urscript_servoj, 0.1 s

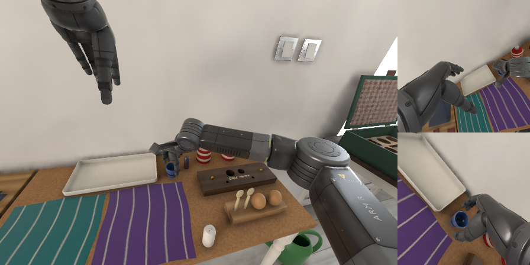R joints 104 33 -93 87 66 -60 46, 649 -108 49, 1 0 -100, 96 27 1, 69, tips 15 5 124, 24 89 126, 6 89 125, -10 40 66, -21 39 60. L joints 138 15 -78 75 -95 101 -120, 536 25 384, 0 0 -100, -100 0 0, 96, tips 15 12 123, 21 -106 124, 4 -106 125, -13 -107 122, -28 -104 102. Torso joints 156. Base. Head -19 19. Camera 190 -31 477, 80 -31 -51, -32 -94 7
servoj([1.8120, 0.5696, -1.6177, 1.5172, 1.1450, -1.0559, 0.8044]) # right
rq_move(72) # right
set_thumb([0.015, 0.005, 0.124]) # right
set_index([0.024, 0.089, 0.126]) # right
set_middle([0.006, 0.089, 0.125]) # right
set_ring([-0.010, 0.040, 0.066]) # right
set_little([-0.021, 0.039, 0.060]) # right
servoj([2.4003, 0.2561, -1.3622, 1.3090, -1.6500, 1.7598, -2.0998]) # left
rq_move(0) # left
set_thumb([0.015, 0.012, 0.123]) # left
set_index([0.021, -0.106, 0.124]) # left
set_middle([0.004, -0.106, 0.125]) # left
set_ring([-0.013, -0.107, 0.122]) # left
set_little([-0.028, -0.104, 0.102]) # left
set_torso([0.156])
set_base([0.000, 0.000, 0.0000])
set_head([-0.3363, 0.3399])

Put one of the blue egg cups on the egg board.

servoj([1.8059, 0.5710, -1.6191, 1.5214, 1.1357, -1.0522, 0.8112]) # right
set_thumb([0.015, 0.006, 0.124]) # right
set_index([0.024, 0.088, 0.126]) # right
